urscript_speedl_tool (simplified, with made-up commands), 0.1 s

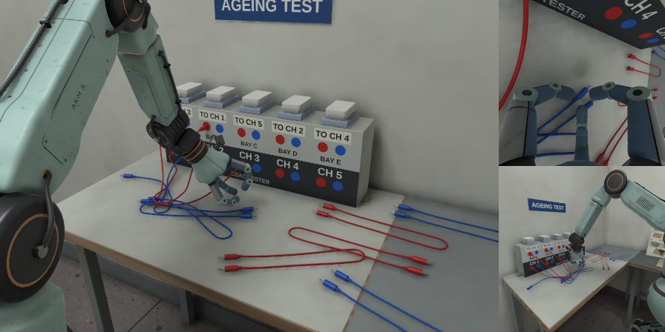R -37 506 893, 61 79 11, 54 -30 -79, 25, tips 0 -21 133, 18 10 132, -18 10 132. Base. Camera 546, -1 43 90, 100 3 0

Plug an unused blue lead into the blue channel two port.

speedl(in_tool([-0.028, 0.037, 0.053, -0.25, -0.13, 0.38]), a=5)
rq_move(231)
set_thumb([0.000, 0.000, 0.000])
set_index([0.000, 0.000, 0.000])
set_middle([0.010, 0.000, 0.000])
set_base([0.000, 0.000, 0.00])
